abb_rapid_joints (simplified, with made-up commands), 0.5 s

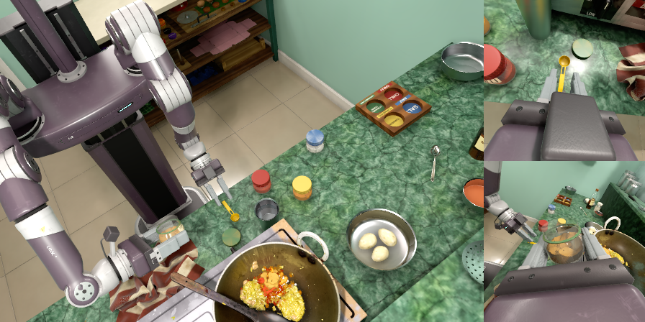R joints 2 60 44 31 -107 -85 -162, 536 3 287, -11 96 -27, 88 22 42, 63. L joints -3 59 73 72 1 -73 1, 387 175 51, 76 -3 -65, -3 -100 1, 30. Torso joints 906. Base. Camera 1006 29 1050, -56 22 -80, 55 82 -16
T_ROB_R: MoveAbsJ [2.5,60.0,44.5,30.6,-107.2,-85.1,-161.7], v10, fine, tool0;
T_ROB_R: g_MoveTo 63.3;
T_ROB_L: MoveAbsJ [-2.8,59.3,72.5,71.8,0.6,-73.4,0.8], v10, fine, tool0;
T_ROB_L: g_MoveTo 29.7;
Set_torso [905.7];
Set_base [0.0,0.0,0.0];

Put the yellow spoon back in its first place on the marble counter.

T_ROB_R: MoveAbsJ [2.5,59.9,44.5,30.7,-107.2,-85.0,-161.7], v10, fine, tool0;
T_ROB_R: g_MoveTo 55.0;
T_ROB_L: MoveAbsJ [-2.7,45.4,52.9,83.9,1.5,-14.9,-0.4], v200, fine, tool0;
Set_base [0.0,0.2,0.0];
